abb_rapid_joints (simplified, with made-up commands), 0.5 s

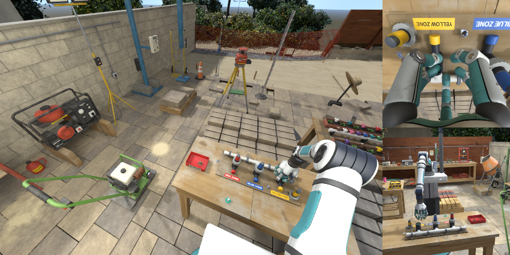R joints 14 59 80 0 41 -50, 661 -153 114, 0 0 -100, 82 58 0, 35, tips 0 -25 146, 24 -8 146, 15 21 147, -15 20 147, -24 -8 147. Torso joints 893. Base. Camera 20 218 982, 67 28 -69, 39 -92 0
MoveAbsJ [14.3,59.1,79.8,0.1,41.1,-49.8], v10, fine, tool0;
g_MoveTo 34.8;
Set_thumb [0.0,-25.2,146.3];
Set_index [24.3,-8.1,146.4];
Set_middle [15.3,20.9,146.9];
Set_ring [-15.0,20.2,147.0];
Set_little [-23.9,-8.1,147.0];
Set_torso [892.6];
Set_base [0.0,0.0,0.0];

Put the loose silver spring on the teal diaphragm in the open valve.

MoveAbsJ [10.9,57.0,90.8,0.2,32.3,-46.5], v150, fine, tool0;
g_MoveTo 34.0;
Set_thumb [0.0,-24.6,146.5];
Set_index [24.3,-8.2,146.4];
Set_middle [15.1,20.5,146.8];
Set_ring [-15.2,20.6,146.9];
Set_little [-24.0,-8.2,146.9];
Set_base [-0.1,0.0,0.0];
